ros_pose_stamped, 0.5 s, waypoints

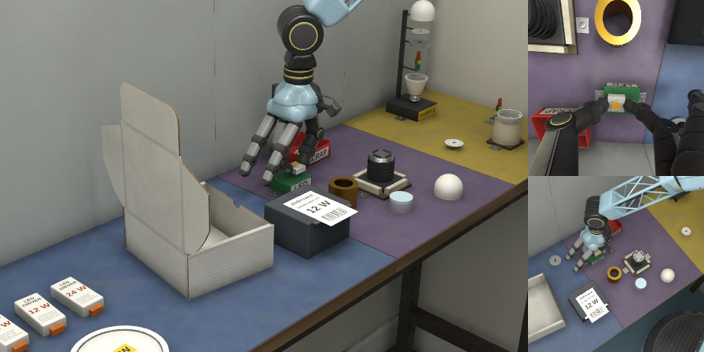R 694 -10 58, 0 0 -100, 39 92 0, 23, tips 0 -24 175, 30 118 162, 0 23 177, -30 118 162. Camera 198 1558 820, 31 -85 -44, -94 -35 1
pose: {position: {x: 0.6941, y: -0.0097, z: 0.0576}, orientation: {x: 0.201, y: 0.980, z: 0.001, w: 0.000}}
gripper: {position: 0.0234}
thumb: {thumb_x: 0.0000, thumb_y: -0.0242, thumb_z: 0.1754}
index: {index_x: 0.0303, index_y: 0.1185, index_z: 0.1620}
middle: {middle_x: 0.0000, middle_y: 0.0225, middle_z: 0.1771}
ring: {ring_x: -0.0303, ring_y: 0.1185, ring_z: 0.1622}

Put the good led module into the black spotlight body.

pose: {position: {x: 0.6059, y: -0.0454, z: 0.1163}, orientation: {x: 0.210, y: 0.978, z: -0.001, w: 0.001}}
gripper: {position: 0.0090}
thumb: {thumb_x: 0.0000, thumb_y: -0.0045, thumb_z: 0.1678}
index: {index_x: 0.0303, index_y: 0.1032, index_z: 0.1724}
middle: {middle_x: 0.0000, middle_y: -0.0058, middle_z: 0.1651}
ring: {ring_x: -0.0303, ring_y: 0.1033, ring_z: 0.1725}
